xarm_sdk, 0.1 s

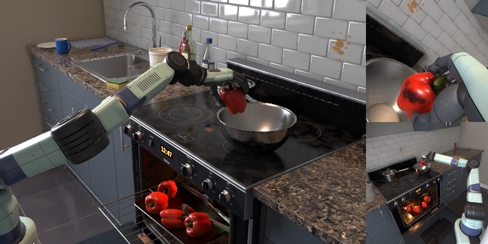R 661 399 726, 47 24 -85, 72 44 53, 62, tips 15 9 124, 21 85 125, 5 88 125, -12 82 122, -27 84 109. Camera 729 -832 1151, -17 91 -39, 98 18 -1
arm.set_servo_cartesian([660.7, 399.3, 726.3, 148.1, 2.0, 120.2])
arm.set_gripper_position(548)
arm.move_thumb(14.6, 9.3, 124.2)
arm.move_index(20.6, 84.6, 125.2)
arm.move_middle(4.5, 87.8, 125.2)
arm.move_ring(-12.3, 81.9, 121.6)
arm.move_little(-27.3, 83.8, 108.9)

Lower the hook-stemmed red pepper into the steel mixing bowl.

arm.set_servo_cartesian([662.9, 399.7, 724.8, 148.2, 2.2, 120.2])
arm.set_gripper_position(418)
arm.move_thumb(15.6, 26.1, 122.6)
arm.move_index(21.0, 75.5, 125.4)
arm.move_middle(4.1, 81.6, 124.4)
arm.move_ring(-12.3, 81.7, 121.6)
